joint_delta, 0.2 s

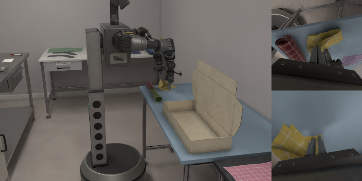R joints 82 -18 -123 57 -60 9 4, 512 69 13, 0 0 -100, -24 -97 0, 10. L joints 82 41 -109 110 -47 -8 40, 470 175 72, 6 -38 -92, 91 -37 21, 2. Torso joints 789. Base. Camera -221 -1989 776, 20 92 -34, 98 -21 -1

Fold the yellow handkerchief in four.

R497498498497501500499497 L500500500499500501500498 B500500500
